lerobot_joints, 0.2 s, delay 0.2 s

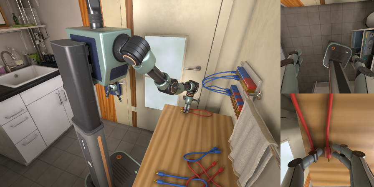R joints 37 8 39 10 -78 150, 579 -305 801, -3 7 -100, -92 -39 0, 25, tips 0 -22 145, 12 21 146, -12 21 146. L joints -26 5 121 5 -95 107, 274 255 837, 0 0 -100, 25 -97 0, 126, tips 0 75 145, 12 -74 147, -12 -74 147. Torso joints 825. Base. Camera -367 -660 1523, 64 58 -51, 67 -75 -2
{"right_j1.pos": 37.2, "right_j2.pos": 8.1, "right_j3.pos": 38.8, "right_j4.pos": 10.4, "right_j5.pos": -78.1, "right_j6.pos": 149.6, "right_grip.pos": 20, "right_thumb_x.pos": 0.0, "right_thumb_y.pos": -21.5, "right_thumb_z.pos": 144.6, "right_index_x.pos": 11.5, "right_index_y.pos": 21.2, "right_index_z.pos": 146.1, "right_middle_x.pos": -11.5, "right_middle_y.pos": 20.8, "right_middle_z.pos": 146.3, "left_j1.pos": -26.5, "left_j2.pos": 5.4, "left_j3.pos": 121.4, "left_j4.pos": 4.8, "left_j5.pos": -94.6, "left_j6.pos": 107.2, "left_grip.pos": 100, "left_thumb_x.pos": 0.0, "left_thumb_y.pos": 75.1, "left_thumb_z.pos": 145.4, "left_index_x.pos": 11.5, "left_index_y.pos": -74.1, "left_index_z.pos": 146.5, "left_middle_x.pos": -11.5, "left_middle_y.pos": -74.1, "left_middle_z.pos": 146.5, "t1.pos": 824.8, "forward.pos": 0.0, "left.pos": 0.0, "turn_left.pos": 0.0}

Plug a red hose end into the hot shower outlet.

{"right_j1.pos": 38.1, "right_j2.pos": 8.0, "right_j3.pos": 35.8, "right_j4.pos": 10.3, "right_j5.pos": -76.0, "right_j6.pos": 149.3, "right_grip.pos": 24, "right_thumb_x.pos": 0.0, "right_thumb_y.pos": -24.5, "right_thumb_z.pos": 144.8, "right_index_x.pos": 11.5, "right_index_y.pos": 23.6, "right_index_z.pos": 146.3, "right_middle_x.pos": -11.5, "right_middle_y.pos": 23.6, "right_middle_z.pos": 146.4, "left_j1.pos": -26.3, "left_j2.pos": 5.4, "left_j3.pos": 121.3, "left_j4.pos": 4.8, "left_j5.pos": -94.7, "left_j6.pos": 107.2, "left_grip.pos": 100, "left_thumb_x.pos": 0.0, "left_thumb_y.pos": 75.2, "left_thumb_z.pos": 145.4, "left_index_x.pos": 11.5, "left_index_y.pos": -74.1, "left_index_z.pos": 146.5, "left_middle_x.pos": -11.5, "left_middle_y.pos": -74.1, "left_middle_z.pos": 146.5, "t1.pos": 824.7, "forward.pos": 0.1, "left.pos": 0.0, "turn_left.pos": 0.0}
